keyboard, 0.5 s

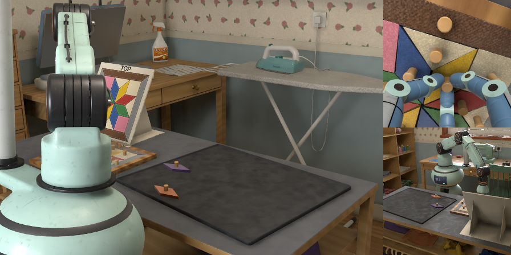R -403 602 1625, 0 100 0, -59 0 80, 8, tips 0 -13 146, 11 6 146, -9 5 146. Base. Camera 1413, -1 30 95, 100 2 0

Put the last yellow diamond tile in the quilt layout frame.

> r15 z15 thumb 0 -13 2 index 11 8 3 middle -11 8 3
